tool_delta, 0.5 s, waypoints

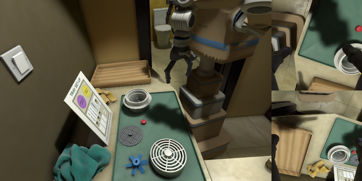R 185 220 872, 0 100 0, 27 0 -96, 126, tips 0 -74 146, 0 74 147. L 155 368 567, 0 100 0, -90 0 -43, 90, tips 0 53 146, 0 -53 147. Base. Camera 597, -6 60 80, 100 10 0

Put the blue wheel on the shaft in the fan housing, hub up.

R498502501500500500500 L501502501500500500501t500500500i500500500 B549584454
